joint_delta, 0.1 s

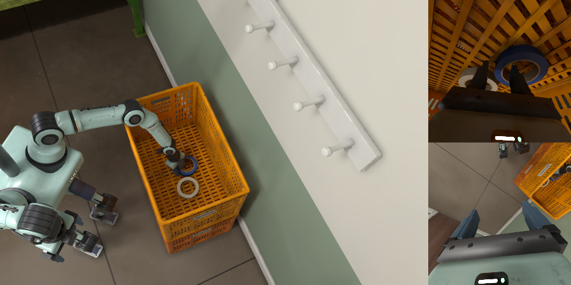R joints -88 12 -73 62 -11 110 10, 286 -174 1182, 0 0 -100, 0 100 0, 94. L joints 41 75 10 68 -21 10 -43, 367 393 419, 26 -8 -96, 29 96 0, 46. Torso joints 246. Camera 664 -239 2237, -9 42 -90, 94 35 6

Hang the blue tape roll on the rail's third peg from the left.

L499515501481500503499500
